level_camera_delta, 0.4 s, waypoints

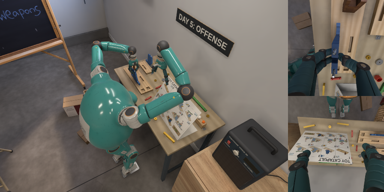R 107 799 885, 0 100 0, -56 0 83, 126, tips 0 -75 146, 12 74 147, -12 74 147. L -98 1059 1245, 2 100 2, 89 -3 46, 7, tips 0 11 145, 12 -13 146, -12 -13 146. Base. Camera 1204, 0 75 66, 100 1 0

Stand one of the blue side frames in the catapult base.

R500500500 L510503503496500509493t500468480i500529484m500528485
